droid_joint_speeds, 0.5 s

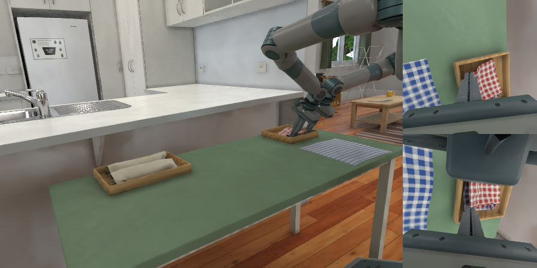R joints 61 42 -93 108 34 -69 -11, 630 -211 45, 46 0 -89, 89 -1 46, 2. L joints 84 -4 -126 87 52 -61 23, 628 -88 37, 47 0 -88, 88 0 47, 2. Torso joints 739. Base. Camera -260 1013 413, 82 -51 -25, -54 -84 -5

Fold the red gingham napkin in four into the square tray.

[0.01, -0.02, 0.01, -0.06, 0.03, 0.03, -0.04, 0.99, -0.01, 0.00, 0.01, -0.07, 0.03, 0.03, -0.06, 0.98, 0.000, 0.000, 0.000, 0.000]
